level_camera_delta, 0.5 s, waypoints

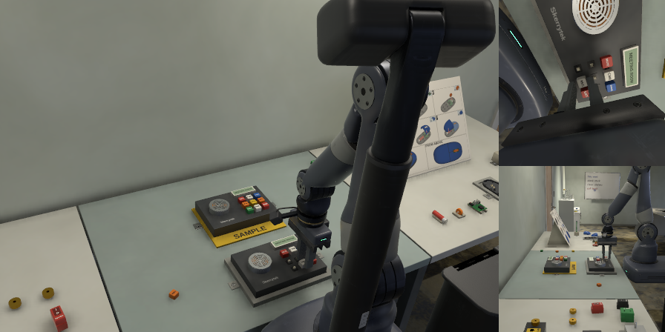R 176 811 856, 1 100 -1, -46 1 89, 23. Base. Camera 869, 3 54 84, 100 -5 0

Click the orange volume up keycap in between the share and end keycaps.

R527479593500483500511 B500500500
